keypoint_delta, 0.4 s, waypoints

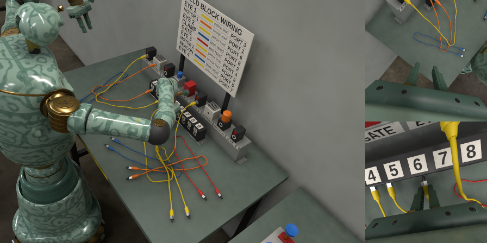R 67 1038 1036, 18 98 13, 61 0 -80, 13. L -374 822 1385, 31 94 -14, -44 1 -90, 32. Base. Camera 1937, 8 71 70, 99 -12 0

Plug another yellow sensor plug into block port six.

R506498504508500491492500511 L500500500 B500500500
